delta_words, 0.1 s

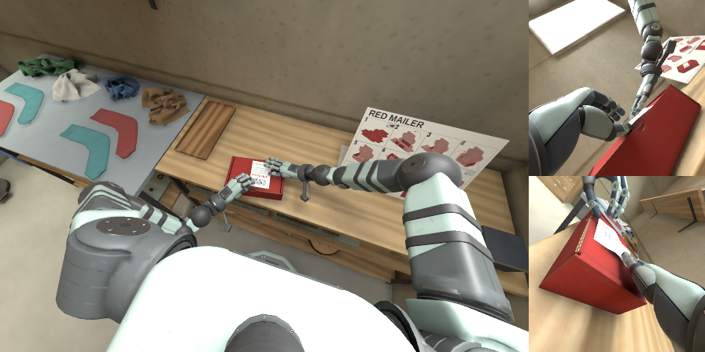R 70 702 362, -22 97 15, -81 -26 53, 25, tips 47 87 62, 22 120 81, 4 130 85, -15 121 82. L -52 641 300, 61 57 55, -42 82 -38, 14, tips 13 -26 105, 17 -52 105, 3 -53 105, -10 -53 102. Base. Head 18 62. Camera 1513, 0 89 46, 100 0 0

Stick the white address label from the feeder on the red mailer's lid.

R right 6 down 6 near 1 tipnear 2 cw 1 tipright 2 close 15t500499501i501493507m493484514r500500500 L left 7 up 4 away 6 cw 4 tipleft 1 close 2t500500500i500500500m500501500r500500500 B500500500 E501500
